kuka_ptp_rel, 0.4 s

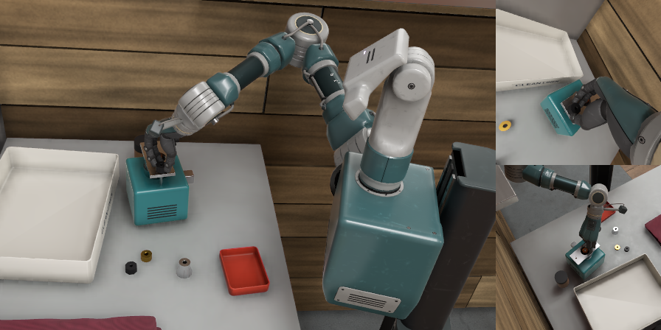R joints 123 57 -120 125 -112 83 -80, 494 -215 171, -2 1 -100, 85 -53 -2, 18, tips 14 28 125, 23 61 125, 6 60 125, -10 43 56, -22 42 51. Torso joints 623. Base. Camera 183 781 953, 9 -80 -59, -98 -19 11

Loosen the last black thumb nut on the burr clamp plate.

PTP_REL {A1 -0.14, A2 9.51, A3 0.83, A4 -0.79, A5 4.44, A6 -17.98, A7 -36.24}
GRIP(20.5)
SET_thumb({thumb_x -1.3, thumb_y -22.7, thumb_z 6.2})
SET_index({index_x 0.1, index_y 9.4, index_z 2.9})
SET_middle({middle_x 0.1, middle_y 5.6, middle_z 1.6})
